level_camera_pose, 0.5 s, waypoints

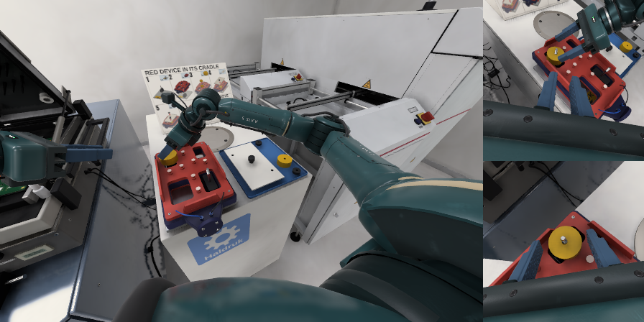R -229 298 414, -70 71 10, 15 0 99, 67. L -288 198 261, 34 55 76, 92 -1 -40, 20. Base. Head -27 40. Camera 426, 0 65 76, 100 0 0
R443574353430571510515500599067 L428550315534555576592499460020 B500500500 E500500

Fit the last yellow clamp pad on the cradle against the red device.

R470568357433571520529501596067 L428550315534555576592499460021
